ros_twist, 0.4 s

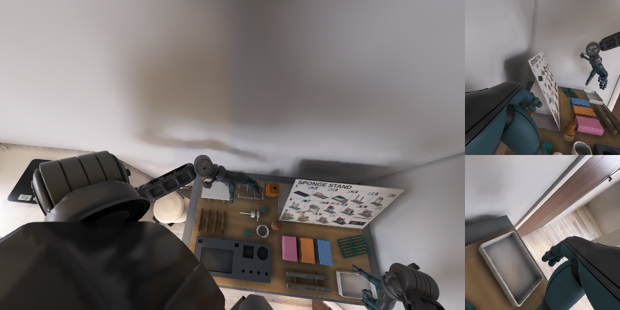R 441 -457 123, -10 25 -96, -46 -87 -18, 96, tips 15 -12 123, 24 105 124, 6 106 125, -10 40 66. L 297 87 211, -15 -67 -73, -92 36 -15, 96, tips 15 12 123, 21 -106 124, 4 -106 125, -13 -107 122. Base. Camera 197 45 887, 25 30 -92, 77 -64 0

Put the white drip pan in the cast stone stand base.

right_twist: {linear: {x: 0.032, y: -0.112, z: -0.069}, angular: {x: -0.58, y: -0.13, z: -0.69}}
right_gripper: {position: 0.096}
right_thumb: {thumb_x: 0.000, thumb_y: 0.000, thumb_z: 0.000}
right_index: {index_x: 0.000, index_y: 0.000, index_z: 0.000}
right_middle: {middle_x: 0.000, middle_y: 0.000, middle_z: 0.000}
right_ring: {ring_x: 0.000, ring_y: 0.000, ring_z: 0.000}
left_twist: {linear: {x: 0.000, y: 0.000, z: 0.000}, angular: {x: 0.00, y: 0.00, z: 0.00}}
left_gripper: {position: 0.096}
left_thumb: {thumb_x: 0.000, thumb_y: 0.000, thumb_z: 0.000}
left_index: {index_x: 0.000, index_y: 0.000, index_z: 0.000}
left_middle: {middle_x: 0.000, middle_y: 0.000, middle_z: 0.000}
left_ring: {ring_x: 0.000, ring_y: 0.000, ring_z: 0.000}
cmd_vel: {linear: {x: 0.000, y: 0.000}, angular: {z: 0.000}}
